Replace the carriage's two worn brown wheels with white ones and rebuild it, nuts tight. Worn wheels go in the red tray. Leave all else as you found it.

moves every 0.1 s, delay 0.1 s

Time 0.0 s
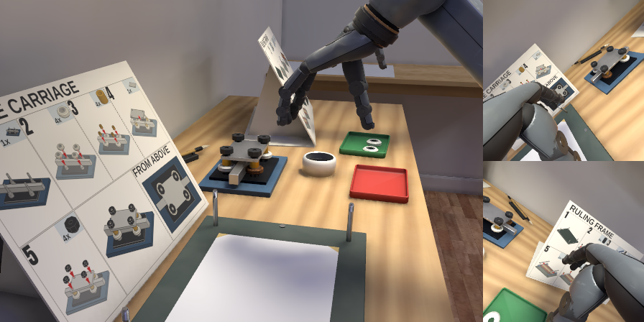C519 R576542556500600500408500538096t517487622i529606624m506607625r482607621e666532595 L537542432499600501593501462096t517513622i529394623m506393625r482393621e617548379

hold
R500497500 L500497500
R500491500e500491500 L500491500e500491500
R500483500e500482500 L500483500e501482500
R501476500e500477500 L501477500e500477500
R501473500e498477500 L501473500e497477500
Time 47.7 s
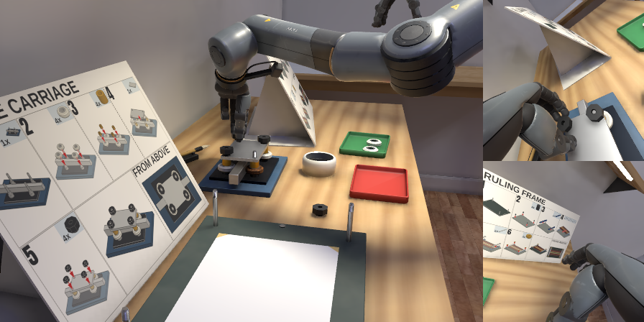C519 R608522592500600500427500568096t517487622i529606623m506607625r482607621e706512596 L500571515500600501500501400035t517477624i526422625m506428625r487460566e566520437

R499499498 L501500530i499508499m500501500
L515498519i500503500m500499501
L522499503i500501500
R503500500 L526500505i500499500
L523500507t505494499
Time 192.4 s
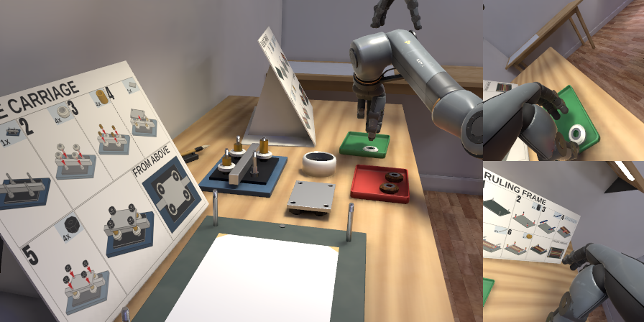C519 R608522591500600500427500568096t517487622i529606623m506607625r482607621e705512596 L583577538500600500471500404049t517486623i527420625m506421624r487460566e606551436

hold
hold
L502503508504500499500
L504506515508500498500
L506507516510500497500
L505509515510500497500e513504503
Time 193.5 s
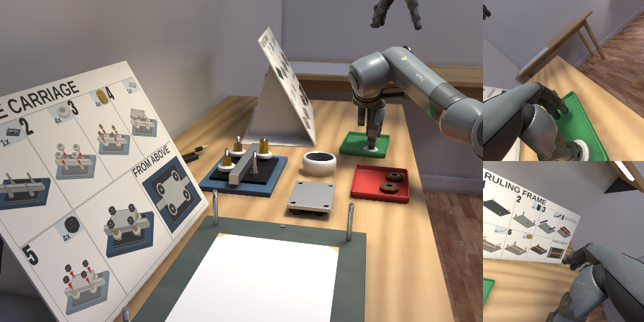C519 R608522591500600500427500568096t517487622i529606623m506607625r482607621e705512596 L586584547505599515471516406049t517486623i527421625m506421624r487460566e611553439

L505499512
L504496507
L501493501499500500500
L498491493496500501500
L495492486492500503500
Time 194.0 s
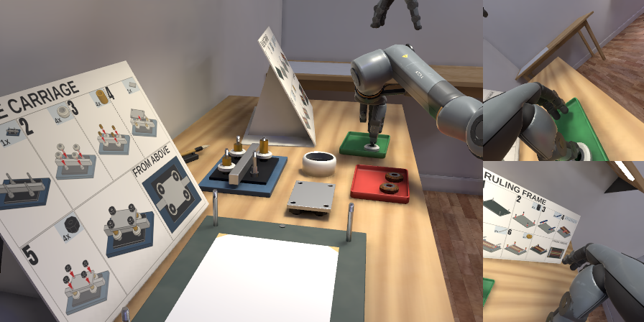C519 R608522591500600500427500568096t517487622i529606623m506607625r482607621e705512596 L588582552505599514471515406049t517486623i527421625m506421624r487460566e610553442

L494496483490500503500
L494498484491500503500
L496499490
L499499496498500500500
hold
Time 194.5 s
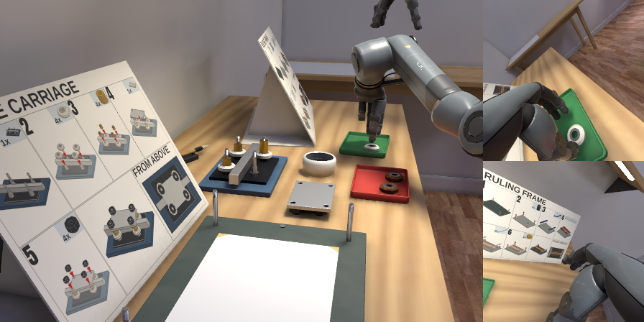C519 R608522591500600500427500568096t517487622i529606623m506607625r482607621e705512596 L585580544500600501471501404049t517486623i527421625m506421624r487460566e607552441

hold
L499508499500489500500t500497500i500503500m500502500
L499516497500480501500i500501500m500501500
L501517497500480501500t500493500i500503500m500503500r500500499
L501513499500484500500t499500500i500501500m500500501r500500501
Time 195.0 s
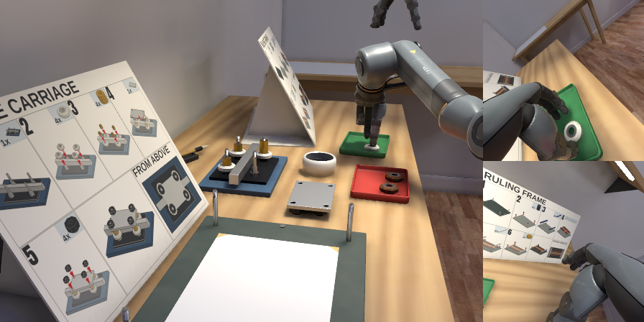C519 R608522591500600500427500568096t517487622i529606623m506607625r482607621e705512596 L584584543500600500485500401046t517485624i526422625m506422624r487460566e611553439

L501508500500491500500t500496500i500503500m500502500r500499500
Lt500501500m500502500r500500501
Lt500496500
Lt500501500
Lt500498500i500503500m500503500
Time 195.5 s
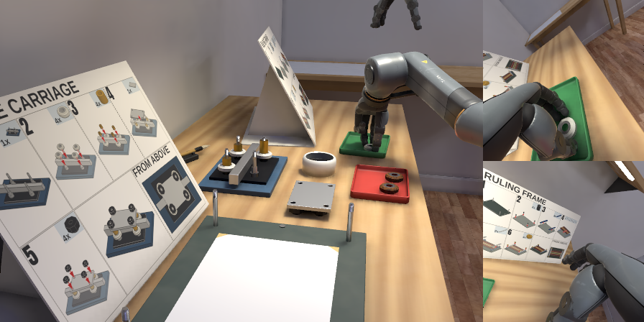C519 R608522591500600500427500568096t517487622i529606623m506607625r482607621e705512596 L585587543500600500501500400039t517480624i526425625m506424625r487460567e617554438

Lt500496500i500505500m500505500
Lm500505500
Lt500496500i500504500m500505500
Lt500499500i500501500m500501500
Lt500494499i500503499m500502499r500500498
Lt501489498i500504499m500503499r500500497
